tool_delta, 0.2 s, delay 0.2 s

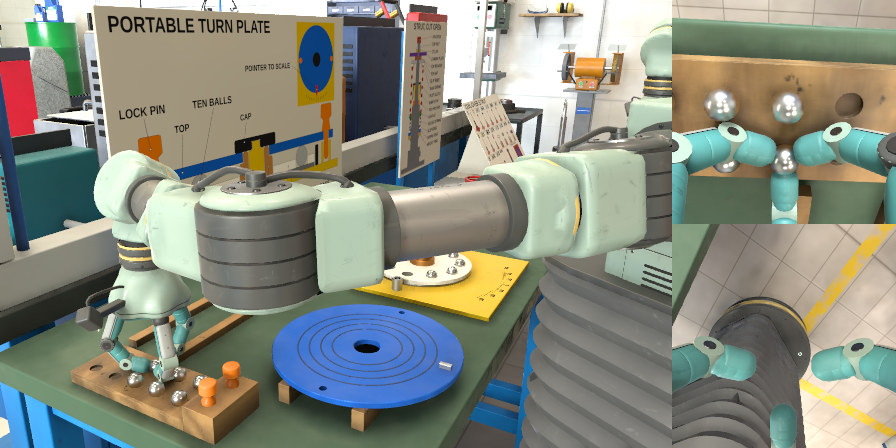R 592 255 1084, 0 100 0, 90 0 -44, 40, tips 0 -28 133, 24 14 133, -24 13 133. L -224 409 646, 0 100 1, -100 0 -5, 14, tips 0 16 132, 13 -7 132, -13 -7 132. Base. Camera 424, 0 31 95, 100 -1 0

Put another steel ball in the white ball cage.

R500500500500500500499t500499499i500500500m500500500 L489485458500500502486t500496498i494503496m506503496 B500500500
